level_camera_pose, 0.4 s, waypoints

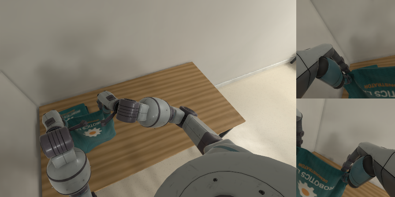R -212 682 429, -33 93 14, -50 -30 81, 0, tips 20 48 152, 31 67 154, 5 66 155. L -391 679 334, -16 95 27, 72 30 -63, 2, tips 24 -44 154, 31 -67 155, 6 -67 154. Base. Camera 1080, 2 81 59, 100 -3 0
R447671357467593514450470581000t500500500i500500500m500500500 L402670334484595527572530437002t500500500i500500500m500500500 B500500500

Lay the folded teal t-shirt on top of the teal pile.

R447670357467593514450470581000t506531486i498480491m501488494 L403670334484595527572530437000t501464484i498524489m501509495 B504550513
